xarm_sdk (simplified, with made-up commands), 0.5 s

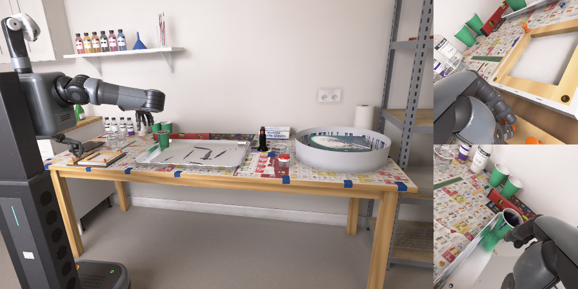R 537 -240 224, 0 2 -100, 100 2 0, 96, tips 17 -13 122, 29 104 124, 6 107 125, -18 107 121. L 516 233 43, 7 -3 -100, -82 57 -7, 1, tips 13 -40 122, 24 -53 124, 6 -62 126, -13 -40 59. Base. Camera -928 -974 603, 93 19 -31, 18 -98 -6
right.set_servo_cartesian([537.3, -239.6, 223.6, -179.9, -1.4, 90.9])
right.set_gripper_position(850)
right.move_thumb(16.8, -12.7, 121.9)
right.move_index(28.9, 104.1, 124.2)
right.move_middle(5.6, 107.1, 124.6)
right.move_ring(-18.0, 106.9, 121.1)
left.set_servo_cartesian([516.3, 232.6, 42.9, -175.8, 0.7, -125.1])
left.set_gripper_position(11)
left.move_thumb(13.1, -39.6, 121.8)
left.move_index(24.0, -52.5, 123.8)
left.move_middle(5.6, -62.0, 125.9)
left.move_ring(-13.3, -40.3, 59.4)
base.move(0.0, 0.0, 0.0)

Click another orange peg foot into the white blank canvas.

right.set_servo_cartesian([537.4, -239.4, 223.5, -179.9, -1.4, 90.9])
right.move_thumb(16.7, -12.7, 122.2)
right.move_index(28.6, 105.5, 123.9)
right.move_middle(5.6, 107.0, 124.6)
right.move_ring(-18.0, 106.8, 121.1)
left.set_servo_cartesian([516.3, 232.7, 42.9, -175.8, 0.7, -125.1])
left.set_gripper_position(95)
left.move_thumb(13.9, -32.6, 121.7)
left.move_index(24.6, -60.6, 123.7)
left.move_middle(5.6, -67.7, 125.0)
left.move_ring(-13.3, -40.4, 61.4)
